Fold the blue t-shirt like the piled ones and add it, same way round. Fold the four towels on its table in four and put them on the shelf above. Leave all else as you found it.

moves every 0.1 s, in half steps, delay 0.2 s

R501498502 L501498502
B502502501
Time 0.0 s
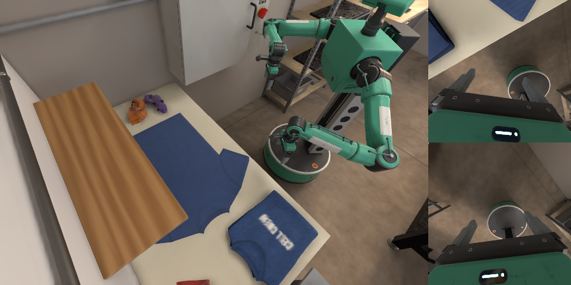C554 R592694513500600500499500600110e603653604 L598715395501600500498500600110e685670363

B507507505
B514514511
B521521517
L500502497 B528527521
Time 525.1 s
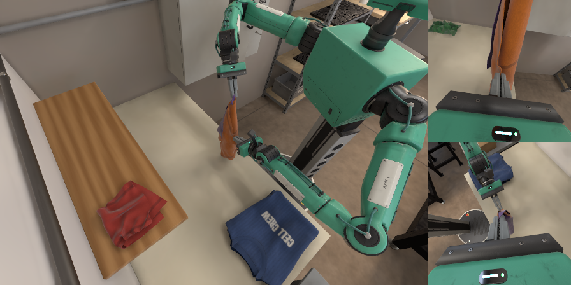C554 R528639414518579442404500471003e536601537 L536688397452547574583499555002e618646282

L503488470509506506500e519488486
L505490476508508504500
L495492476508510504500
L481496477508512504503
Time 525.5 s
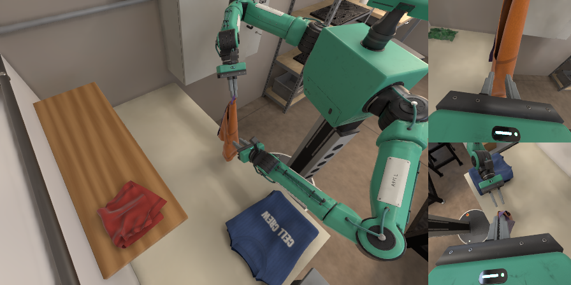C554 R527639414518579442404500471003e536601537 L537686389454539580587500550026e622641278

L472496478509512506500
L472498478509512506500
L482498486
hold
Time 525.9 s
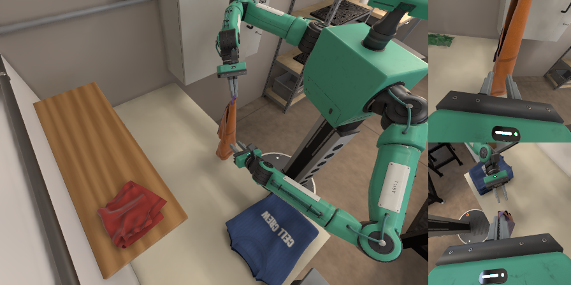C554 R528639414517579442404500471003e536601537 L533685385460534585590500543029e627651281

L502498499
hold
hold
L501498502
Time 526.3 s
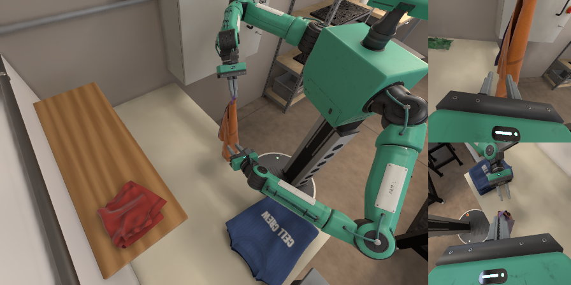C554 R528639414518579442404500471003e536601537 L530685383462531587592500540029e627655282

hold
hold
hold
hold
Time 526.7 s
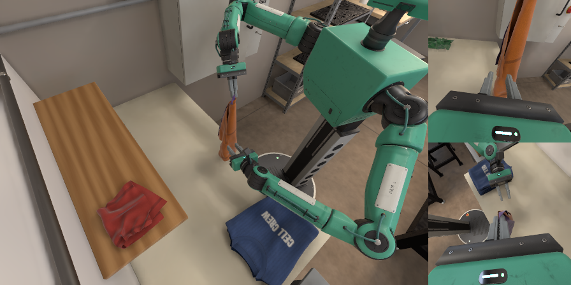C554 R527639414518579442404500471003e536601537 L530685383462531587592500540029e627655282

hold
hold
hold
hold
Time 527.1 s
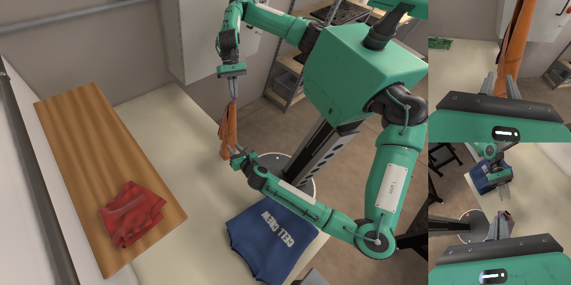C554 R528639414518579442404500471003e536601537 L530685383462531587592500540029e627655282

hold
hold
hold
hold
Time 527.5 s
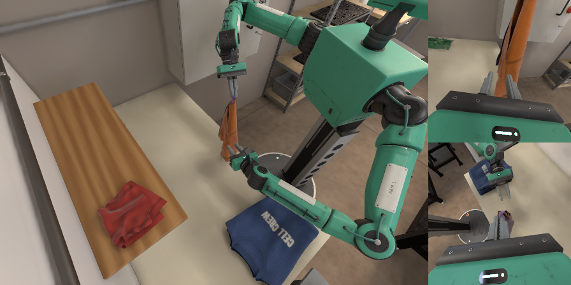C554 R528639414518579442404500471003e536601537 L530685383462531587592500540029e627655282

hold
hold
hold
hold
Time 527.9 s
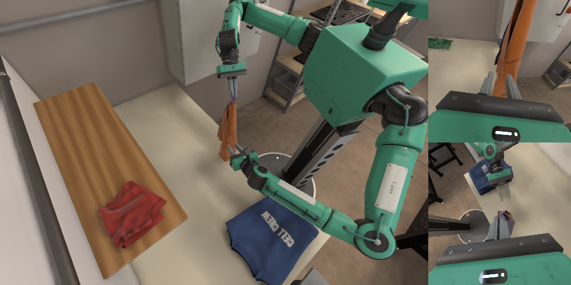C554 R528639414518579442404500471003e536601537 L530685383462531587592500540029e627655282

hold
hold
hold
hold
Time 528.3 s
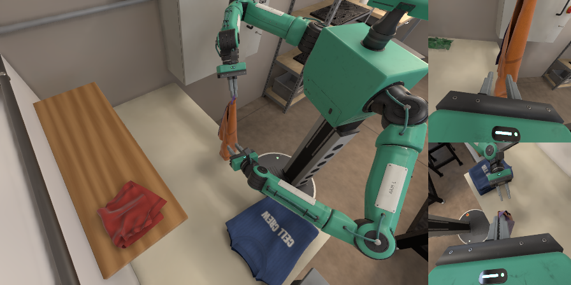C554 R528639414518579442404500471003e536601537 L530685383462531587592500540029e627655282

hold
hold
hold
hold
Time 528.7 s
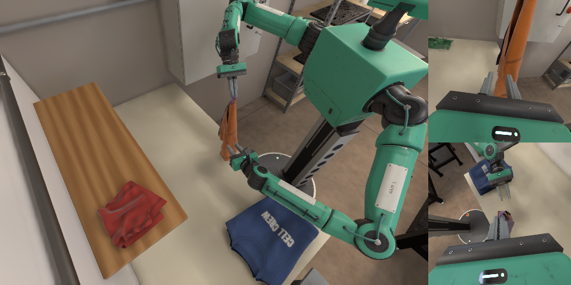C554 R528639414518579442404500471003e536601537 L530685383462531587592500540029e627655282

hold
hold
hold
hold
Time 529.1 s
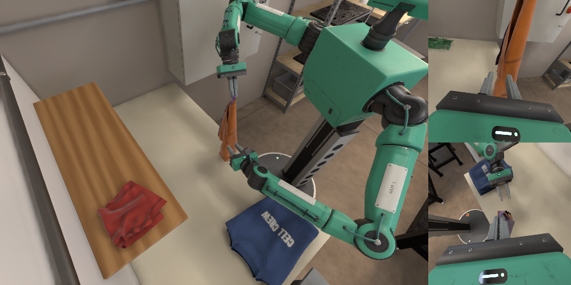C554 R528639414518579442404500471003e536601537 L530685383462531587592500540029e627655282

hold
hold
hold
hold
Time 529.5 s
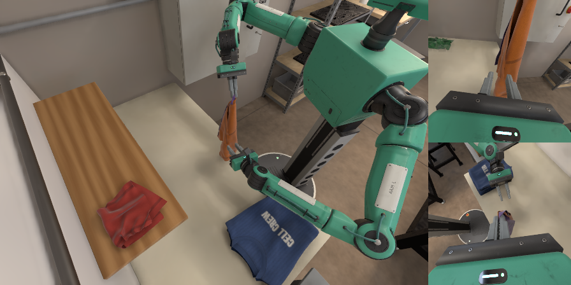C554 R528639414518579442404500471003e536601537 L530685383462531587592500540029e627655282

hold
hold
hold
hold
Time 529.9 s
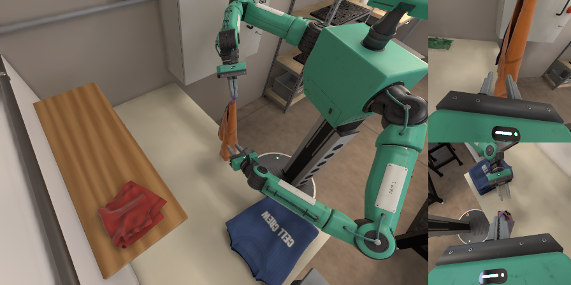C554 R528639414518579442404500471003e536601537 L530685383462531587592500540029e627655282

hold
hold
L483504507503510500497
L465508516507520503500
L456512524508524501500
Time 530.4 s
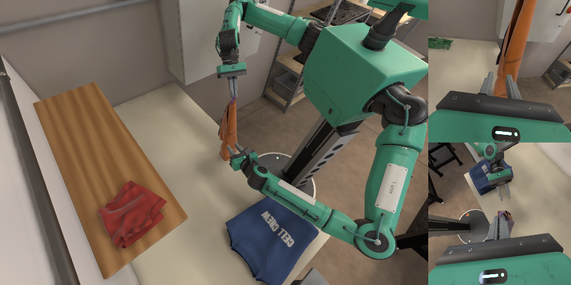C554 R528639414518579442404500471003e536601537 L530685383462531587592500539029e625656284

L459512529507524503500e437526553
L466510535507524503500e437518553
L472510540507522503497e438516557
L478510545504520502500
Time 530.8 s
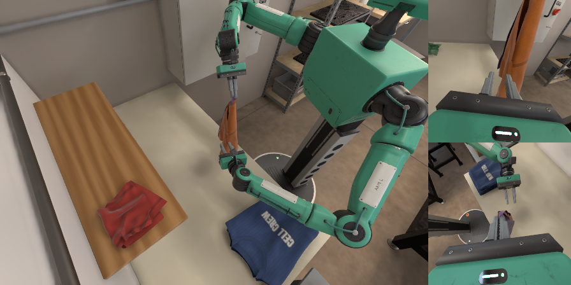C554 R527639414518579442404500471003e536601537 L521688388478525594597500523026e613663295

L485508548503520500500
L490510551503518500500
L495508548503516500500
L499504530
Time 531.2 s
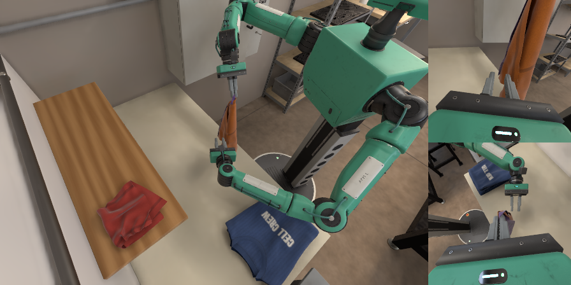C554 R528639414518579442404500471003e536601537 L516690398493521597600500507023e602665306

hold
L504500499500500500500
hold
hold
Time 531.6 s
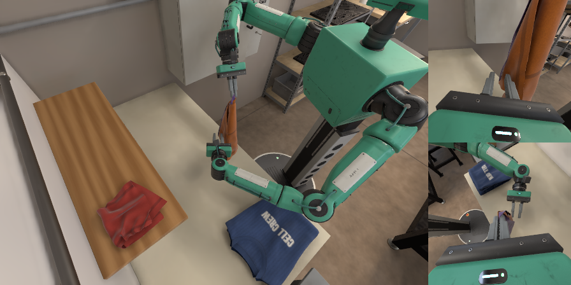C554 R527639414518579442404500471003e536601537 L515692403499521598600500501023e599666310

hold
hold
hold
hold
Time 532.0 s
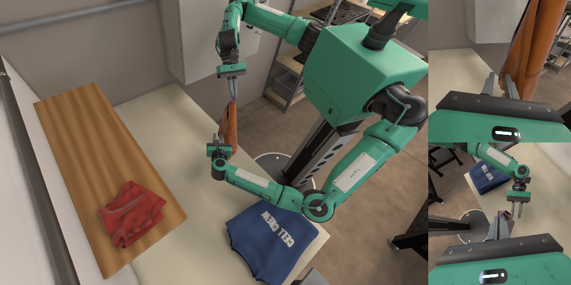C554 R527639414518579442404500471003e536601537 L515692403499520598600500501023e599666310

hold
L501500509
L501502519
L502504526
L502502526e486500515
L502502526
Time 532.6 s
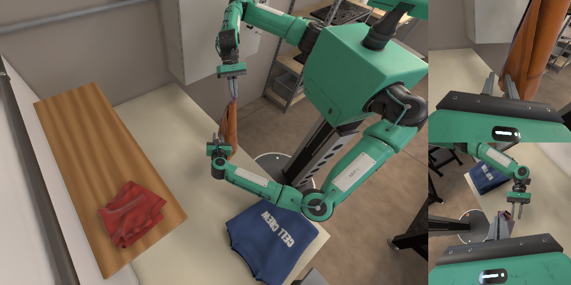C554 R527639414518579442404500471003e536601537 L515692406499520598600500501023e598667312

L501502522
L502502513
hold
L504498499
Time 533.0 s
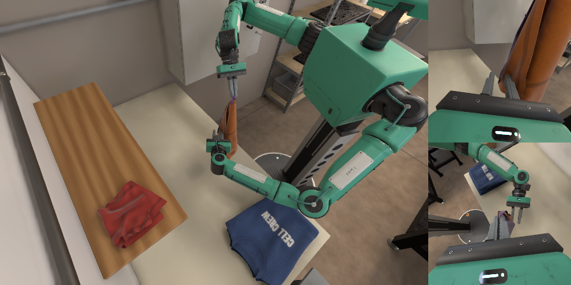C554 R527639414518579442404500471003e536601537 L515693411499520598600500501023e597667314

hold
hold
hold
hold
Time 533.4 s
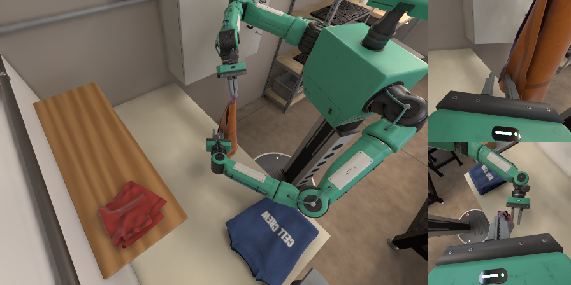C554 R527639414518579442404500471003e536601537 L515693411499520598600500501023e597667314

hold
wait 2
L500500507
L497502517500500500497
L496502522
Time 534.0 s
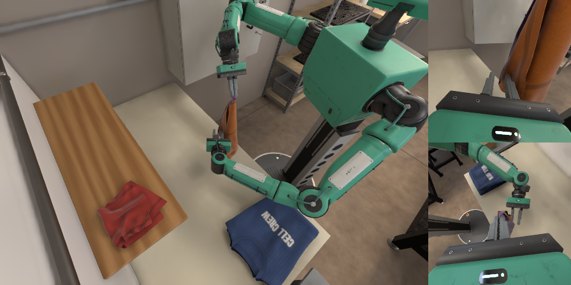C554 R527639414518579442404500471003e536601537 L515693411499520598600500501023e597667315

L497502520
L501500512
R503498498
hold
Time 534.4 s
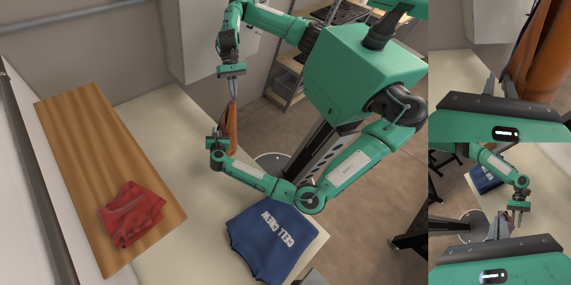C554 R527639414518579442404500471003e536601537 L514694416499520598600500501020e595668318

L503498498
hold
hold
L500498497
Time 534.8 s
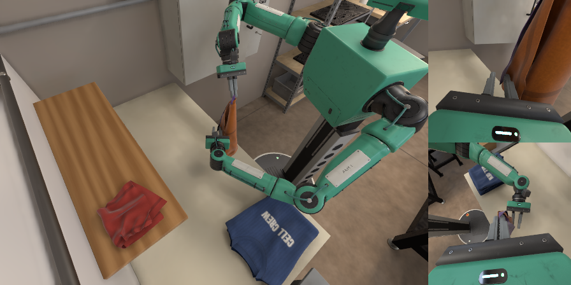C554 R527639414518579442404500471003e536601537 L514694416499520598600500501020e595668318

hold
hold
L502498499
hold
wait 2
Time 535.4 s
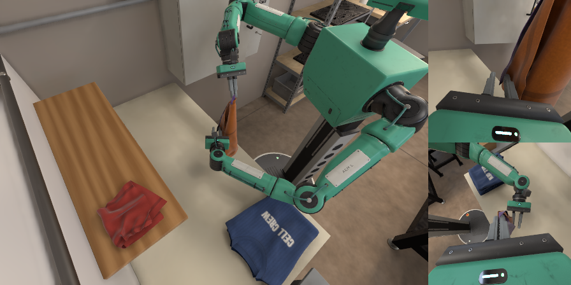C554 R527639414518579442404500471003e536601537 L513694416499520598600500501020e595668318

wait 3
L503498500500500500496
L503498500500500500491
L503498500
L503498500500500503495
hold
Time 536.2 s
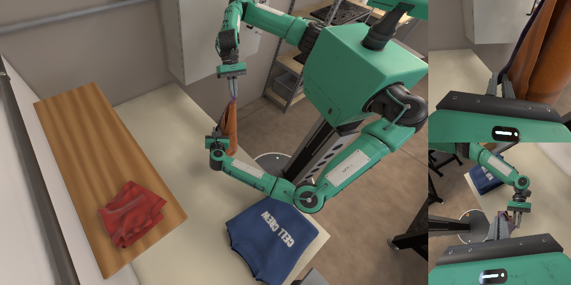C554 R527639414518579442404500471003e536601537 L513694416499520598600500501011e595668318

L504498502500500500495
hold
hold
L503498500
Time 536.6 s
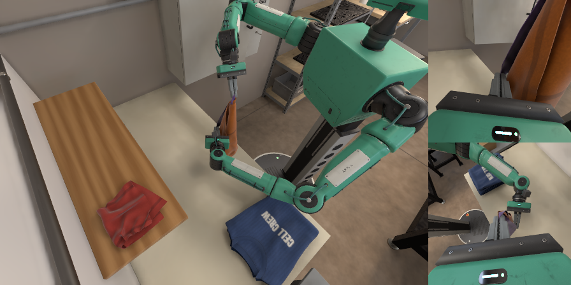C554 R527639414518579442404500471003e536601537 L513694416499521598600500501002e595668318

hold
hold
hold
hold
hold
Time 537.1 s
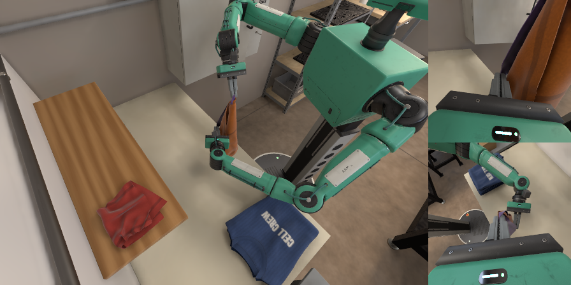C554 R527639414518579442404500471003e536601537 L513694417499521598600500501002e595668318

L503498483500496500500
L503498466500492500500e512496476
L504498458500492500500
L506496456500492500500
L508496460500492500500
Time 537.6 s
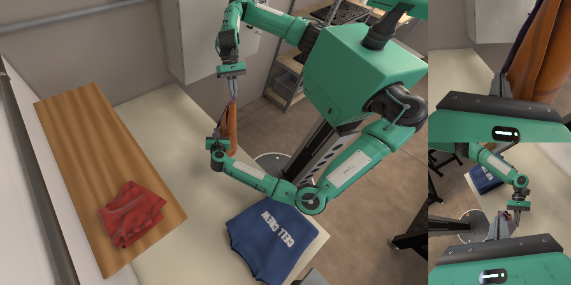C554 R527639414518579442404500471003e536601537 L513694412495521598600500505002e598668314

L509498461501492502500
L513498463501492502500
L516498464500490500500e529498469
L521496465500488500500e531494465
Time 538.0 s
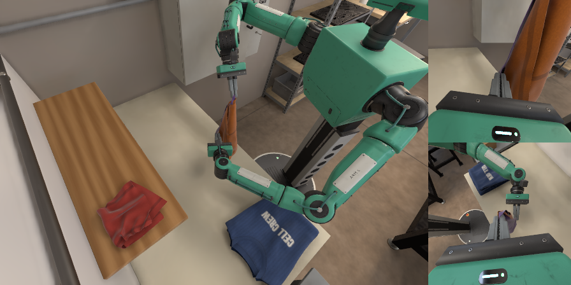C554 R527639414518579442404500471003e536601537 L515694404489521597599500511002e604668308

L524494468500488500500
L526494471499488498500
L526494471497488500500
L526492471498490501500
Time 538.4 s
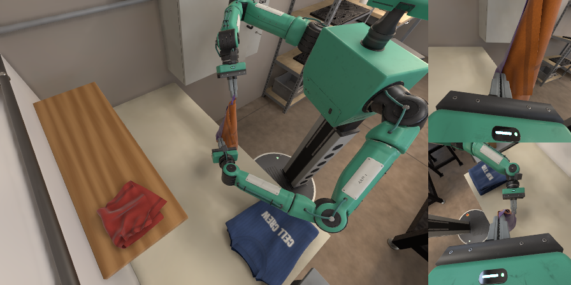C554 R527639414518579442404500471003e536601537 L518694397482521596598500518002e610667302

L526490471500490500500
L527490473499488498500
L527490473497488500500
L528488475498488501500
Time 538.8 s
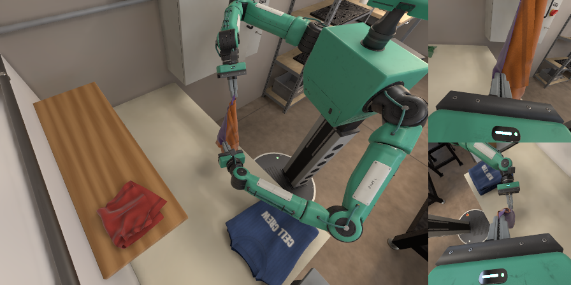C554 R528639414518579442404500471003e536601537 L524692391475522594597500526002e618666295

L528488477500490500500e532484472
L519492486500494500500e517488483
L506496495
hold
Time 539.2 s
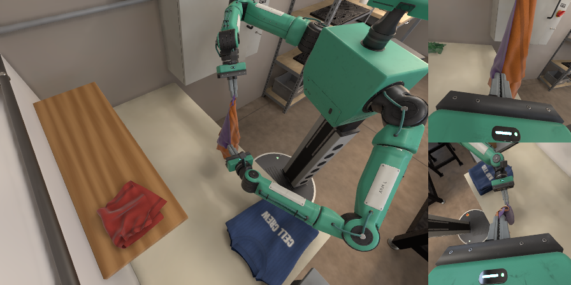C554 R528639414518579442404500471003e536601537 L530690385466524591594500535002e627663287

hold
hold
hold
hold
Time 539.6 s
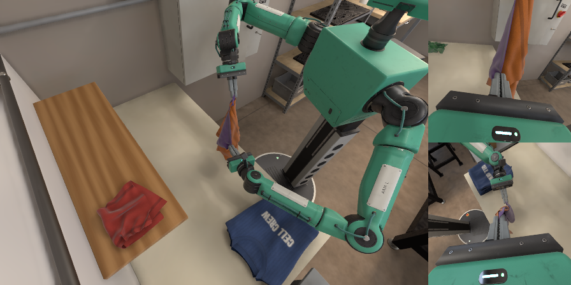C554 R527639414518579442404500471003e536601537 L530690385466524591594500535002e627663288

hold
hold
hold
hold
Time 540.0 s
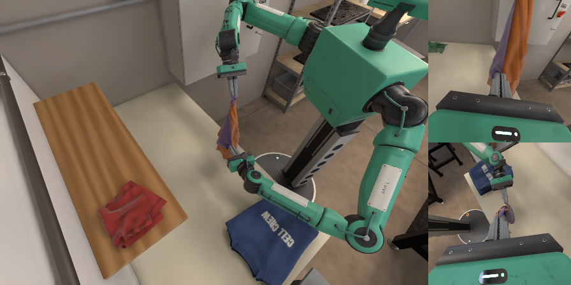C554 R528639414518579442404500471003e536601537 L530690385466524591594500535002e627663288

hold
hold
hold
hold
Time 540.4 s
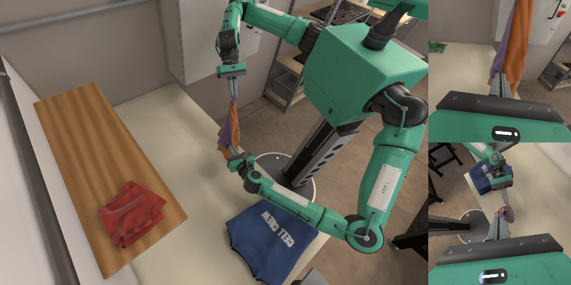C554 R528639414518579442404500471003e536601537 L530690385466524591594500535002e627663288

hold
hold
hold
hold
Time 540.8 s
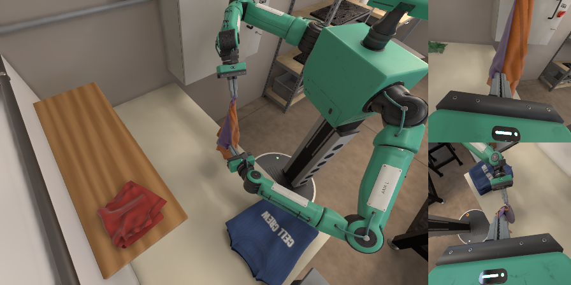C554 R528639414518579442404500471003e536601537 L530690385466524591594500535002e627663288

hold
hold
hold
hold
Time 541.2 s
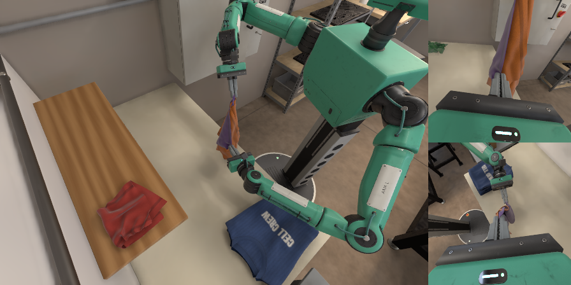C554 R528639414518579442404500471003e536601537 L530690385466524591594500535002e627663288

hold
hold
hold
hold
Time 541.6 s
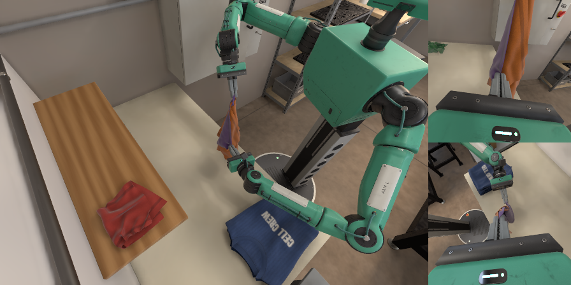C554 R528639414518579442404500471003e536601537 L530690385466524591594500535002e627663288

hold
hold
hold
hold
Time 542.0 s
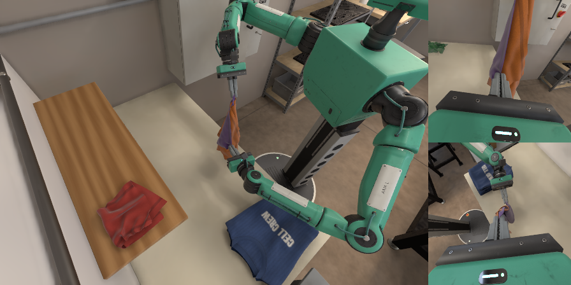C554 R528639414518579442404500471003e536601537 L530690385466524591594500535002e627663288

hold
hold
hold
hold
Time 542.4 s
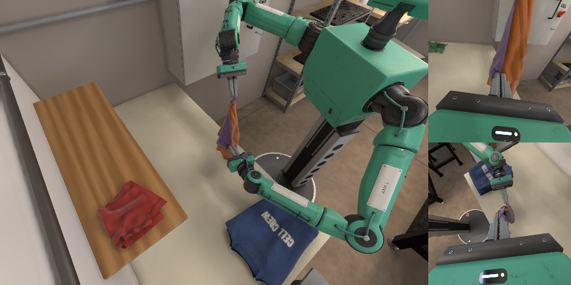C554 R528639414518579442404500471003e536601537 L530690385466524591594500535002e627663288

hold
hold
hold
R502498499500512500500 L502498499
R503498498499524498500 L500498497504500502500
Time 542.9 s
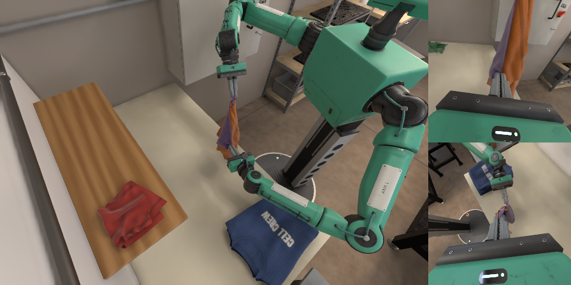C554 R528639414518579442404500471003e536601537 L530690385466524591594500535002e627663288

R503496498497530500500 L502496496
R503496498498530501500 L503496498506498501500
R503498498500528500500 L500496497506498501500
R502498496500528500500 L500498497505500504500
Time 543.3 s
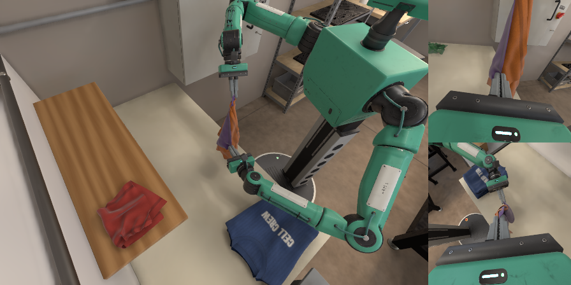C554 R527639413508579439401500488003e537599539 L530690385466522591594500535002e628664288

R501498494500528500500e499480496 L500498497505500504500
R502498496500530500500 L500496497504500502500
R503498498500530500500 L503498498506500501500
R503498498500528500500 L502498496
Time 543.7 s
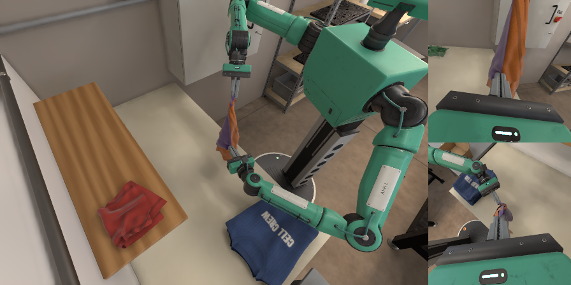C554 R527639412495579439400500509003e538596538 L529690384465517592594500535002e630667290

R502498496498528501500 L500498497504500502500
R502498496498530501500 L500496497504500502500
R503498498500530500500 L502498499506500501500
R503498498500530500500 L502496499507500503500
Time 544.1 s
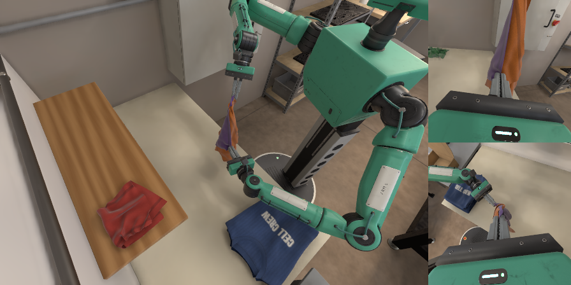C554 R527639412482578441405500530003e536594536 L529690383465514593594500535002e631669291

R502498496500530500500 L502496499
R502498496500528500500 L500498497504498502500
R500498497500528500500 L502498496504498502500
R503498498500528500500e486486471 L502498496504500502500
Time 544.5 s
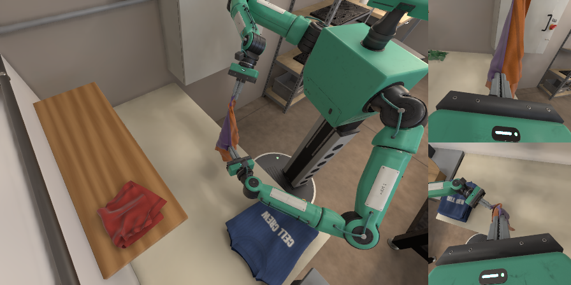C554 R527639411469579446414501551003e534593532 L529689383465510593594500535002e632671292

R504498499501518502500
hold
R501498502
hold
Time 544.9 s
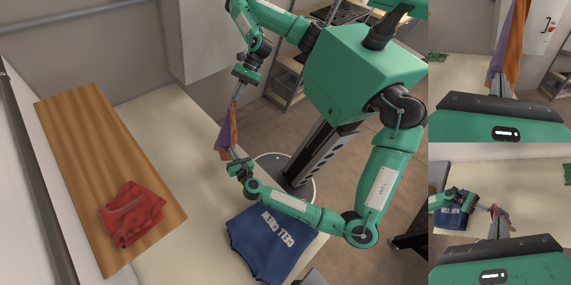C554 R527639410461579452423500563003e532591528 L529689382465508593593500535002e632672293

hold
hold
L501498502
hold
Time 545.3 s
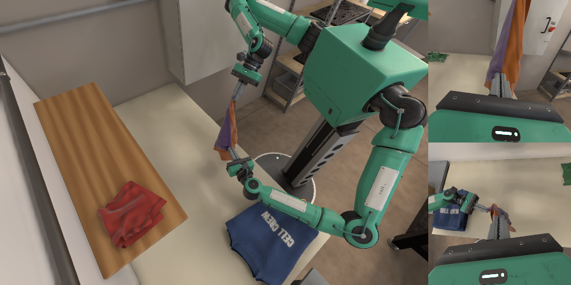C554 R527639410461579452423500563003e532591528 L529689382465508593593500535002e632672293

hold
hold
hold
hold
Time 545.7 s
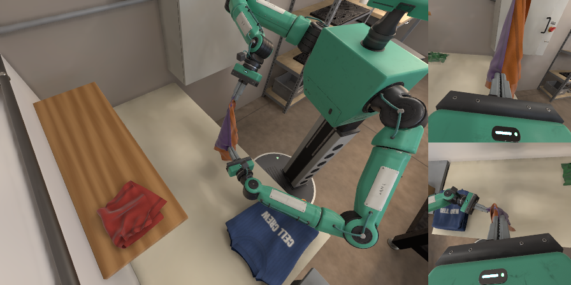C554 R527639410461579452423500563003e532591528 L529689383465508593593500535002e632672293

hold
hold
hold
hold
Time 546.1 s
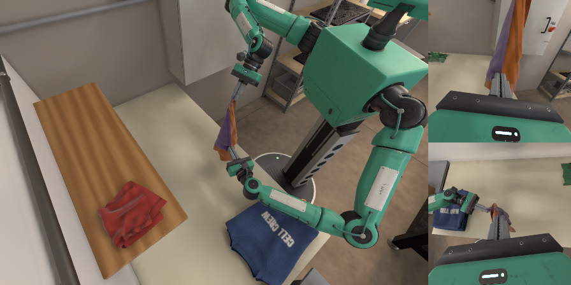C554 R527639410461579452423500563003e532591528 L529689383465508593593500535002e632672293

hold
hold
hold
hold
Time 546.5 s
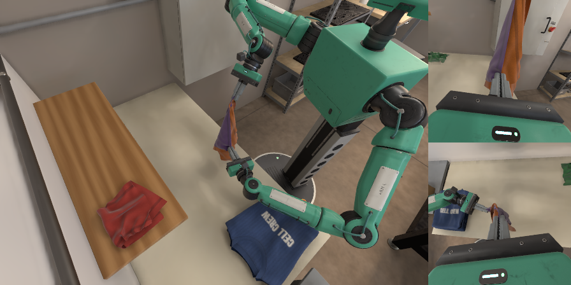C554 R527639410461579452423500563003e532591528 L529689383465508593593500535002e632672293

hold
hold
hold
hold
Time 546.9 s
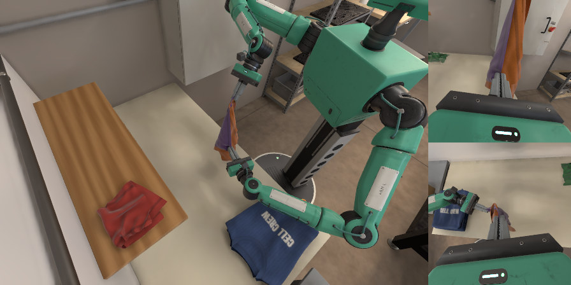C554 R527639410461579452423500563003e532591528 L529689383465508593593500535002e632672293

R503506500e500510500 L503506500e497508502
R503522500e500526500 L503522500e497524502
R503538500e500542500 L503540500e498540504
R502548499e498548501 L501550502e497548507
R503548500e500548500 L501548502e497548507
R503542500e500546500 L503542500e497544502
